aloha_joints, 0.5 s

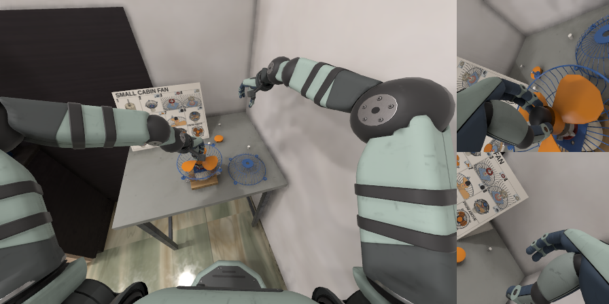R joints 132 3 22 61 1 -27 -26, 699 -57 300, 19 9 -98, 84 49 21, 48, tips 13 8 105, 20 69 105, 5 69 105, -9 34 55. L joints 136 27 42 115 38 8 -22, 522 129 157, 1 1 -100, -97 24 -1, 21, tips 14 -23 104, 20 -57 105, 5 -57 105, -8 -34 54. Torso joints 690. Base. Camera 134 3 621, 66 1 -75, 2 -100 0
[2.381, 0.477, 0.727, 2.012, 0.667, 0.136, -0.388, 0.27, 0.014, -0.023, 0.104, 0.020, -0.057, 0.105, 0.005, -0.057, 0.105, -0.008, -0.034, 0.054, 2.312, 0.049, 0.392, 1.059, 0.012, -0.478, -0.446, 0.60, 0.013, 0.008, 0.105, 0.020, 0.069, 0.105, 0.005, 0.069, 0.105, -0.009, 0.034, 0.055, 0.690, 0.000, 0.000, 0.000]

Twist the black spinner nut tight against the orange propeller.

[2.272, 0.551, 0.604, 1.651, 0.201, -0.661, -1.546, 0.08, 0.013, -0.033, 0.101, 0.019, -0.049, 0.103, 0.005, -0.050, 0.103, -0.008, -0.034, 0.051, 2.311, 0.050, 0.392, 1.059, 0.011, -0.478, -0.447, 0.60, 0.013, 0.008, 0.105, 0.020, 0.069, 0.105, 0.005, 0.069, 0.105, -0.009, 0.034, 0.055, 0.690, 0.000, 0.000, 0.000]
